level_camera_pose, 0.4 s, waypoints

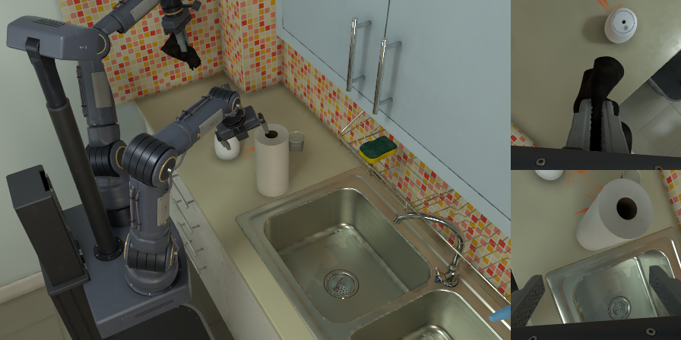R -67 1012 1226, 21 88 42, 93 -32 19, 110. L -277 949 1643, 16 99 -4, -36 2 -93, 9. Base. Camera 1339, -3 68 73, 100 4 0
R483753557521588542593468519110 L431737661516599496464502407009 B500500500

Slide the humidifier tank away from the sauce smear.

R483753556 L431737660515599496464502407005 B499523504
